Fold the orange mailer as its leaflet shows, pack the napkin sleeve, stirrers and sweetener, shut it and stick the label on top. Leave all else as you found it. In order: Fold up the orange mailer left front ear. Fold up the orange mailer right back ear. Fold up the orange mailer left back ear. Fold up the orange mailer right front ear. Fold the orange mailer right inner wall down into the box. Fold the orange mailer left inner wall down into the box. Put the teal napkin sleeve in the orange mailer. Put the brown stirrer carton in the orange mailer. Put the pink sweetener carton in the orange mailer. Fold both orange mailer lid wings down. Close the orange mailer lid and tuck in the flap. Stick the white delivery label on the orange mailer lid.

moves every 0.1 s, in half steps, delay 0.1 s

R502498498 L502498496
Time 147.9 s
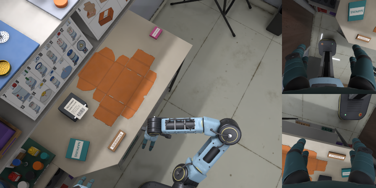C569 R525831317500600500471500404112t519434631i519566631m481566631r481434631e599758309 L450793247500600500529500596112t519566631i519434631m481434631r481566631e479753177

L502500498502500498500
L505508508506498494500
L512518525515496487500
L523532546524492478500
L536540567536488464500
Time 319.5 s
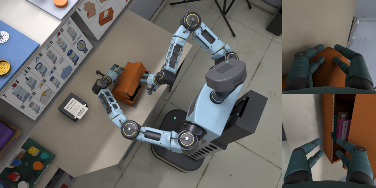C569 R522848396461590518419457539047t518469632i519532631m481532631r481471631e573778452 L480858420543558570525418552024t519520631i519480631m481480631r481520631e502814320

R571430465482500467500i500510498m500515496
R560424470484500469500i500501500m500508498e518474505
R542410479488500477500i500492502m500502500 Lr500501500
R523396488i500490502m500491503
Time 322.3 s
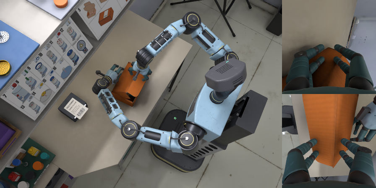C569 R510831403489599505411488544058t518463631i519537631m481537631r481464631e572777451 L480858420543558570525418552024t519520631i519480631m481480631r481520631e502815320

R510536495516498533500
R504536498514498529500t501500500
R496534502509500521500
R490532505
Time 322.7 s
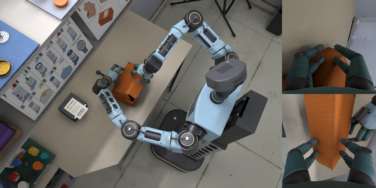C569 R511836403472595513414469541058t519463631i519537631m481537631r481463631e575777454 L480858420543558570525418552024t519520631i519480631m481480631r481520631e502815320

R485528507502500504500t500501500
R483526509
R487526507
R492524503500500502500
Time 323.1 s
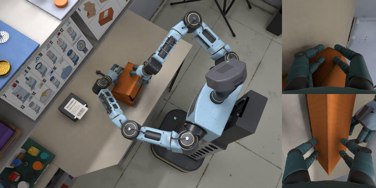C569 R508841404470594515415466541058t519463631i519537631m481537631r481463631e574779454 L480858420543558570525418552024t519520631i519480631m481480631r481520631e502815320

R496522502
R500522500500500500500 Lr500499500
R504520498500500500500
R508518497e498500498
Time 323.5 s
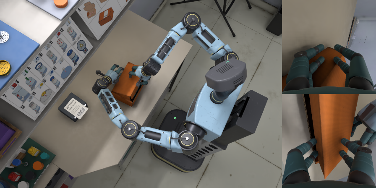C569 R508844404470594514415466541058t519463631i519537631m481537631r481462631e574781454 L480858420543558570525418552024t519520631i519480631m481480631r481520631e502815320

R517510491493500487500r500502501
R525504488486500475500t499502501
R525506488480500465500i500498501
R521510489480500463500t500504499i500492500m500493499r500505499
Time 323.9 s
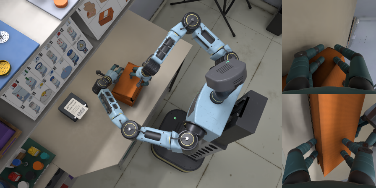C569 R510846403476596511413474542060t518463632i519540631m481540631r481462632e573781453 L480858420543558570525418552024t519520631i519480631m481480631r481520631e502815320

R517516493482500465500t500505499i500489500m500489499r500508499
R510518495486500471500t500498500i500497500m500498500r500500499
R510520495490500477500t500497500i500497500m500499500
R508520497491500485500r500498499
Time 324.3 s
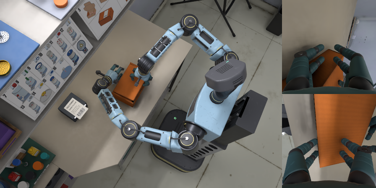C569 R512848402493600503410493544058t518465631i519538631m481537631r481464631e572784453 L480858420543558570525418552024t519520631i519480631m481480631r481520631e502815320

R506518496495500490500i500496500m500498500r500499500
R504514498497500492500
R504510498i500496500
Ri500496500
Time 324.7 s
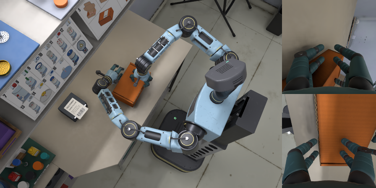C569 R513850402498600500410498544059t518463631i519538631m481537631r481463631e571786452 L480858420543558570525418552024t519520631i519480631m481480631r481520631e502815320

Ri500496500m500497501
Ri500495500
hold
hold
R504504498 L502496500
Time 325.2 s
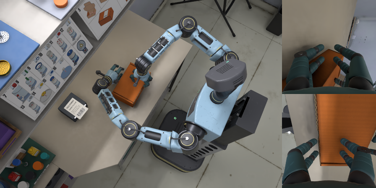C569 R513850402499600501410498544056t518463631i519535631m481538631r481463631e570786452 L481858420543558570525418552024t519520631i519480631m481480631r481520631e502815320

R504494498m500496500e498492500 L502486500e500484502
R504480498e498476500 L502472500e500470502
R504460498i500500501e500462500 L502456498e500458502
R504440498i500502500m500499500e500450500 L504440498e500448500
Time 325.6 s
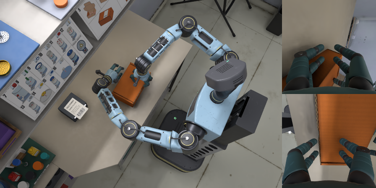C569 R513849402500600500410499544054t518463631i519534631m481535631r481463631e570785451 L480856420543558570525418552024t519520631i519480631m481480631r481520631e501813320

R504438498i500503500m500502500e500450500 L504438498e500448502
R504446500e500454500 L504446498e502452504
R502452500e500454500 L502450498e502452504
R502456500e498456500 L502454498e504456506
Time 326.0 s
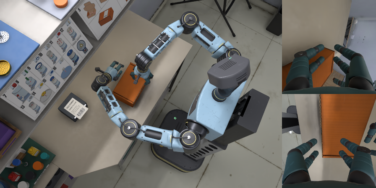C569 R513840401500600500410500544057t518463631i519536631m481536631r481463631e571777452 L481847420542558570525418552024t519520631i519480631m481480631r481520631e501805319

R502452500e498452500 L502450498e504450506
R502444498e498448500 L504444498e502446504
R502444498e498448500 L504444498e502446504
R502446498e498448500 L504446498e502448506
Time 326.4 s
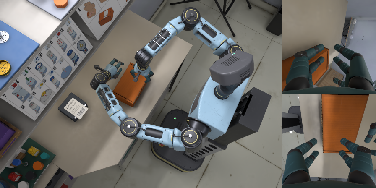C569 R513832401500600500410500544057t518463631i519536631m481536631r481463631e571769452 L480839420543558570525418552024t519520631i519480631m481480631r481520631e501797319

R502444500e500448500 L502444500e504446506
R502448500e500448500 L502448500e504448506
R502450500e500450500 L502448500e504448506
R502448500e498450500 L504448498e502450504
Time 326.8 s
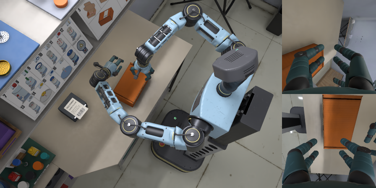C569 R513824401500600500410500544057t518463631i519536631m481536631r481463631e571761452 L480831420543558570525418552024t519520631i519480631m481480631r481520631e501789319

R502448498e498450500 L504448498e502450504
R502450498e498452500 L502448498e502450504
R502458498e498456500 L502456498e504454506
R502470500e498464500 L502468498e505462508
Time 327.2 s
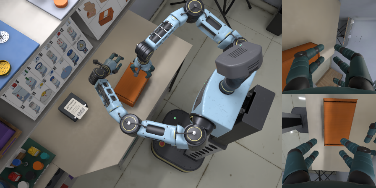C569 R513816401500600500410500544057t518463631i519536631m481536631r481463631e571753451 L480823420543558570525418552024t519520631i519480631m481480631r481520631e501781319

hold
hold
hold
hold
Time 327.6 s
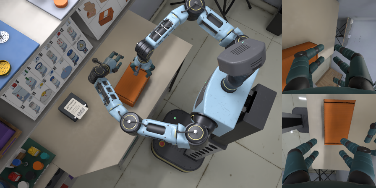C569 R513813402500600500410500544057t518463631i519536631m481536631r481463631e570748451 L480820420543558570525418552024t519520631i519480631m481480631r481520631e501776320

hold
R504514530t500498500i500502500m500502500r500499500 L486508465502478498500t500503500i500497500m500497500r500503500
R502532564 L471522428504454498500
R496554592498502500500m500502500 L457536393508430497500i500497500r500503500
R489568603r500499500 L452544375510414497500e505506312
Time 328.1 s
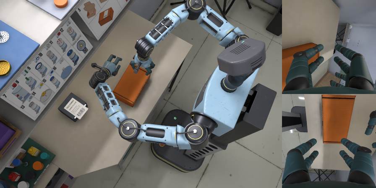C569 R513816407500600500410500544060t518462631i519538631m481537631r481462631e572749453 L477822414533557575518418554028t519523631i519478631m481478631r481522631e500777312

R485576609500504500500 L451550366512408499500e516486327
R485578609 L455548371514408501500e515456361
R486564593 L467540394516422503500e502424418
R491550572 L477528418516440503500e485390479
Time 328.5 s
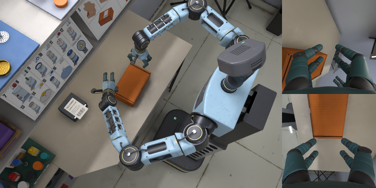C569 R509828423501600499411501545061t518461631i519538631m481538631r481462631e576755458 L468831394492553585491415552030t519523631i519477631m481477631r481523631e502776284

R492538556 L478520432514452503500
R493532546 L472518434510456505500
R495524538 L465526423512450507500e498472500
R499514522 L456540407515438513500e510524477
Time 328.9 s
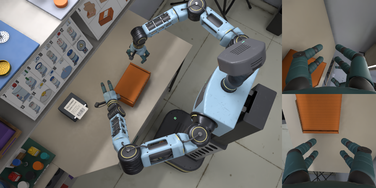C569 R507834433501600499411501545061t518461631i519538631m481538631r481462631e577759459 L465834384468545583480411541030t519523631i519477631m481477631r481523631e501761281

L449552388519428519500e521570463
L444558374522424526500e531594454
L445556368522430528500e535596462
L447554368522442526500
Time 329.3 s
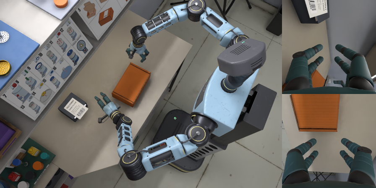C569 R507835435500600500411500545061t518461631i519538631m481538631r481462631e577760459 L456841367436532570478405523030t519523631i519477631m481477631r481523631e503767276

L448552380517458521500
L449556400511474515500
L455552427e514542501
L469536458
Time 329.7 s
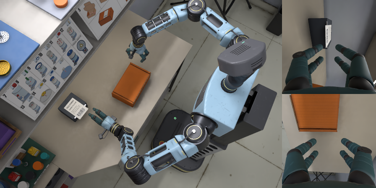C569 R507835435500600500411500545061t518461631i519538631m481538631r481462631e577760459 L448849348419518556485402510030t519523631i519477631m481477631r481523631e508778272

L485518479
hold
hold
hold
